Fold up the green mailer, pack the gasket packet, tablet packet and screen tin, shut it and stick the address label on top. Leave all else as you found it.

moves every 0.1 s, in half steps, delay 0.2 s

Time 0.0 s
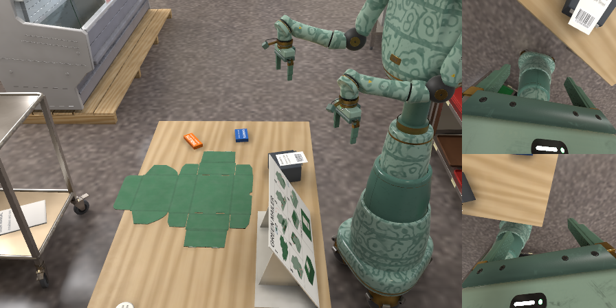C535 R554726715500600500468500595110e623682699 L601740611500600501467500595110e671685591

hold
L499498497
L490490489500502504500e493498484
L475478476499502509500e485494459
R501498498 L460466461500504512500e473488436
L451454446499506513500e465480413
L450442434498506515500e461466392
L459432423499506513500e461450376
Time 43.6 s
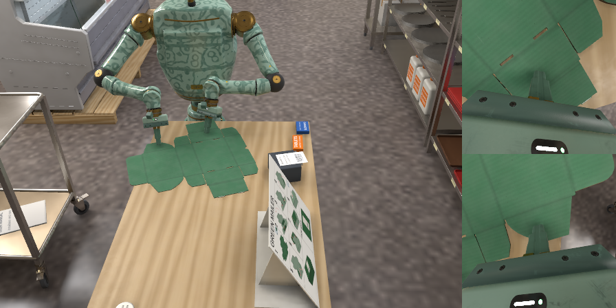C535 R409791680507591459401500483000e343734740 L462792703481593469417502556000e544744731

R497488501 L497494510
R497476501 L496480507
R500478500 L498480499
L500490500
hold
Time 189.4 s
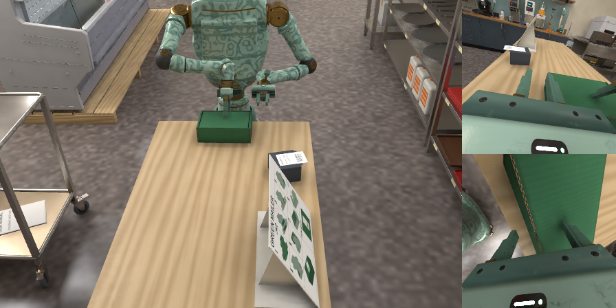C535 R487778717496591458491458410089e419714739 L529759708490509401401502511028e594757803

hold
hold
L501500498
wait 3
R500470512 L532502472503498467504
R493440519504504498500 L565502443504496433500e541466445
R459444515501532487503 L580500431505494420500e547456435
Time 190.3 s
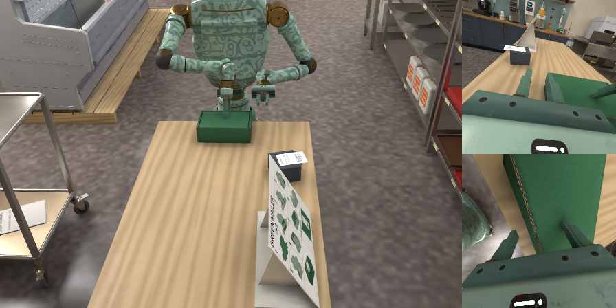C535 R487778717496591458491458410089e419714739 L529760707490509401401502511028e594757803

R418466510501560475500 L579500432506494418500e538456439
R396476507502572469500 L575500435506494418500e531458446
R394480508502574469500 L576500433505494420500e525460450
R397480510501574470500 L578498434505494420500e519460451
R398480508501574470500 L579498435505494420500e516462453
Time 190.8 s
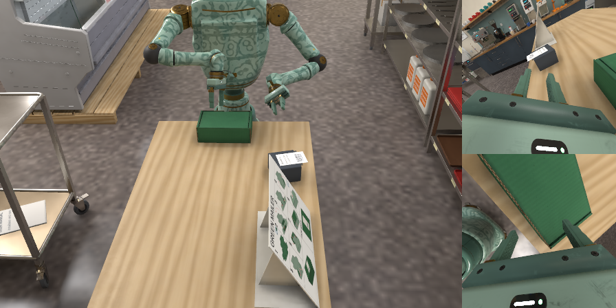C535 R473767720496592461453464419091e403707742 L548760690503516401426567508032e604747788

R395480509502576469500 L578498434505494420500e509466457
R394480508502576469500 L570496439505494424500e504472461
R396480507501574470500 L544496463502496453500e501482475
R405480507500568472500
R441486505500542484500
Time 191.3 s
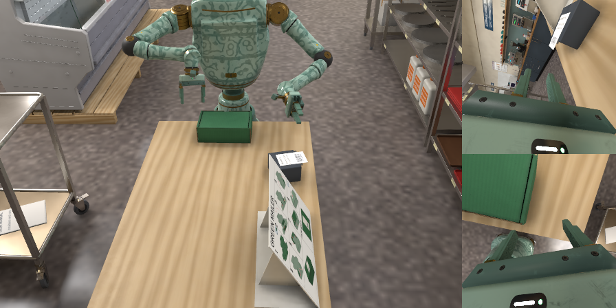C535 R445762722498594465405487471091e376703760 L569760671519511402491599510032e608737776

R479496504500514496500
hold
hold
hold
hold
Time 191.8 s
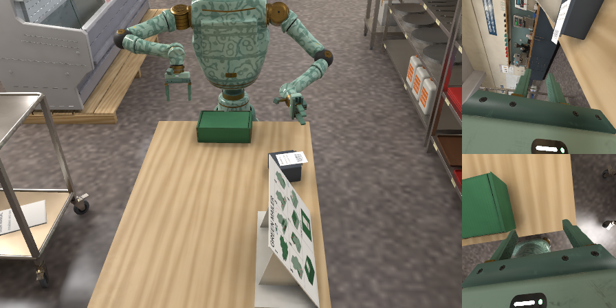C535 R432759724499594466400500504091e367700772 L571760670520510403498599510032e608736775

L497498501
hold
hold
L499498502
hold
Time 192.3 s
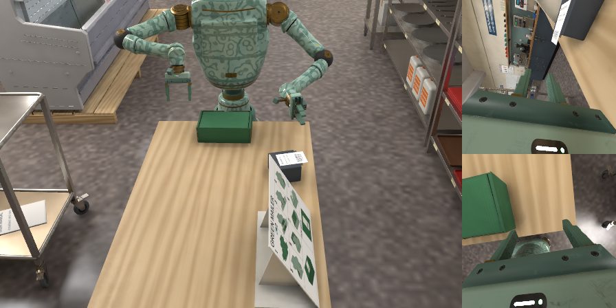C535 R432759724499594466400500503091e367700772 L571760670520510403498599510032e608736775

hold
B501500500
B505501498
B510501496
B515501495
B519501493
B522502492
